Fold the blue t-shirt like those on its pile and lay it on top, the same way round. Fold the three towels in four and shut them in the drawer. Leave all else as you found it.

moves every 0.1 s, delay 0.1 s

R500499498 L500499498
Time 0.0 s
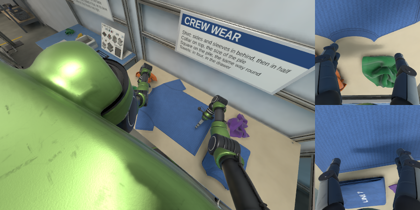C561 R593709330500600500570500572126t500425646i512574647m488574647e574627265 L466710410500600500430500429126t500575645i512426647m488426647e473636338 E544561

E491500
E469501
E438502
L500498499 E405504
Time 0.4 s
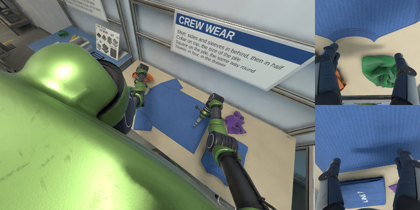C561 R586709336500600500564501577126t500425646i512574647m488574647e572627271 L454710407500600500435500424126t500575645i512426647m488426647e466636335 E540561

E378505
E361505
E357505
E365505
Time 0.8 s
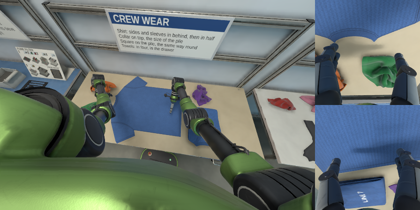C562 R524709365500600499517501598126t500425646i512574647m488574647e544627302 L374709361500600500482500402126t500575645i512426647m488426647e420635305 E510562

E385504
E415503
E450502
hold
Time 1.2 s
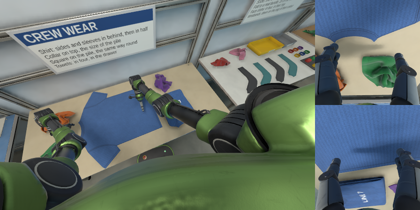C563 R461709361500600499470501595126t500425646i512574647m488574647e508626314 L330709288500600500530500405126t500575645i512426647m488426647e396635260 E483563

hold
hold
hold
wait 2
R504498502502503500500t500505500i500495500m500495500 L501499502501498503500t500495500i500505500m500505500
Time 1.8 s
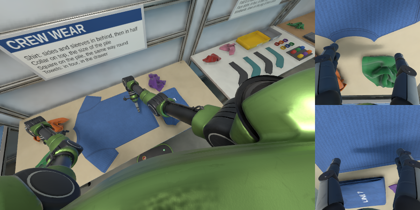C563 R454709359500600499465501594126t500425646i512574647m488574647e504626315 L327709279500600500534500406126t500575645i512426647m488426647e395635254 E480563

R507498506503506499500t500512500i500488500m500488500 L500499505501495506500t500488500i500512500m500512500
R510498509505508499500i500489500m500489500 L500499507502493509500t500488500i500512500m500512500
R511498511505509498500t500511499i500490499m500490499 L499499508502492510500t500489500i500511500m500511500
R512498511506510498500t500511499i500490499m500490499 L499499508503492511500t500489500i500511500m500511500
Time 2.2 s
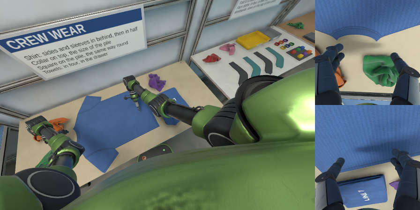C563 R456708362501600503471497596108t500436646i512562647m488562647e506628314 L327709281494600501539504408108t500563646i512438647m488438647e397636254 E480563

R512497512506511498500t500511500i500489500m500489500 L499499509503491511500t500489500i500511500m500511500
R513497512506512498500t500512500i500488500m500488500 L499498509503491511500t500489500i500511500m500511500
R513496512506512498500t500513500i500487500m500487500 L500497509503490511500t500489500i500511500m500511500
R514496512506513498500t500512500i500488500m500488500 L501496508504489511500t500489500i500511500m500511500
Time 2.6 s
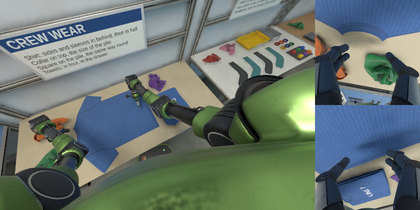C563 R460708366505599509483492598081t500450645i512549647m488549647e508630313 L325709284481598503548512413082t500550646i512451647m488451647e401639253 E480563

R515496512506513498500t500512500i500488500m500488500 L501496509504489511500t500489500i500511500m500511500
R516496512506514498500t500512500i500488500m500488500 L502496509505489511500t500489500i500512500m500512500
R516495512506514498500t500501500i500499500m500499500 L501494509505488512500t500488500i500512500m500512500
R517495512506514498500t500510498i500492499m500492499 L502494507505487512500t500491498i500507499m500507499
